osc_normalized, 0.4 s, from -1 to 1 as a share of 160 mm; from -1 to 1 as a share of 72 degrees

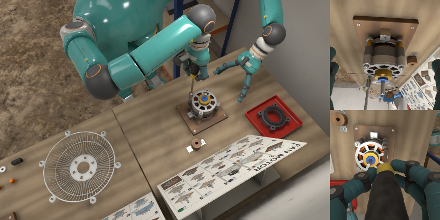R 455 -23 253, 1 0 -100, -99 15 0, 15, tips 0 -16 145, 12 15 145, -12 16 146. L 527 108 134, -13 -56 -82, 97 -24 1, 126, tips 0 75 146, 12 -74 147, -12 -74 147. Base. Camera 762 -419 930, -36 30 -88, 68 73 -3

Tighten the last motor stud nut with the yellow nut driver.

[-0.023, -0.002, 0.001, 0.001, 0.002, 0.510, 0.99, 0.000, 0.000, 0.000, 0.000, 0.000, 0.000, 0.000, 0.000, 0.000, 0.000, 0.000, 0.000, 0.000, 0.000, 0.000, -1.00, 0.000, 0.000, 0.000, 0.000, 0.000, 0.000, 0.000, 0.000, 0.000, 0.000, 0.000, 0.000]
